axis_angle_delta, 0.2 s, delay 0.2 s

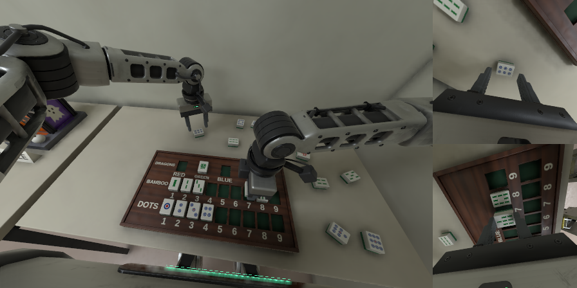R 285 -75 63, 0 0 -100, -100 4 0, 39. L 530 116 51, 0 0 -100, -41 91 0, 56. Base. Head 5 50. Camera 117 7 441, 64 5 -77, 9 -100 0

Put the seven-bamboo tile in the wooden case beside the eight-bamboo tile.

right position: 0.0 0.0 -0.9; rotation: 0.46 0.19 -0.87 0.2; gripper: 3.0
left position: 0.0 0.0 -0.9; rotation: -0.03 -0.03 -1.00 0.5
base: 0.0 0.0 0.0
head: 0.0 -0.1
